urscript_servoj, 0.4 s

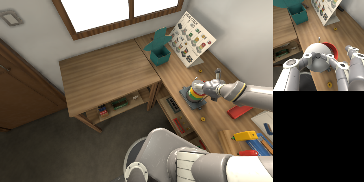R joints 68 27 65 140 -11 -2 63, 543 35 228, 53 31 -79, 47 -88 -4, 12, tips 0 -20 175, 30 95 177, 0 15 177, -30 95 176. Torso joints 844. Base. Camera -4 190 875, 41 24 -88, 51 -86 0
servoj([1.1852, 0.4760, 1.1286, 2.4397, -0.1957, -0.0391, 1.0931])
rq_move(235)
set_thumb([0.000, -0.020, 0.175])
set_index([0.030, 0.095, 0.177])
set_middle([0.000, 0.015, 0.177])
set_ring([-0.030, 0.095, 0.176])
set_torso([0.844])
set_base([0.000, 0.000, 0.0000])

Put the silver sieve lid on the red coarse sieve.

servoj([1.1539, 0.4838, 1.0882, 2.4098, -0.2018, -0.0274, 1.0817])
rq_move(255)
set_thumb([0.000, -0.005, 0.169])
set_index([0.030, 0.094, 0.177])
set_middle([0.000, -0.009, 0.166])
set_base([0.000, 0.000, -0.0001])
